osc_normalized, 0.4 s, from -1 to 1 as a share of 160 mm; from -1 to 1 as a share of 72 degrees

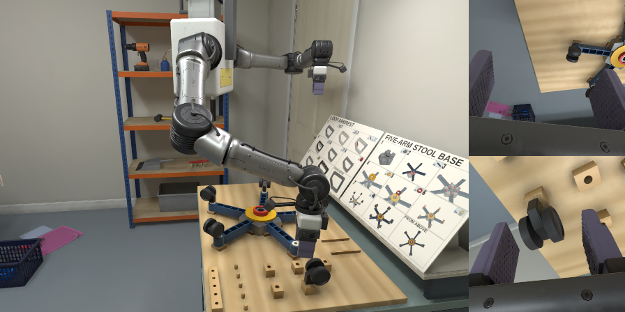R 420 -539 967, -4 0 -100, -7 100 0, 63. L 470 130 1311, 0 0 -100, 0 -100 0, 94. Base. Camera 368 -1220 1406, -19 94 -29, 98 20 1

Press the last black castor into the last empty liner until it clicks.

[0.171, -0.077, -0.110, -0.003, 0.001, 0.184, -0.34, 0.000, 0.000, 0.000, 0.000, 0.000, 0.000, -1.00, 0.000, 0.000, 0.000]
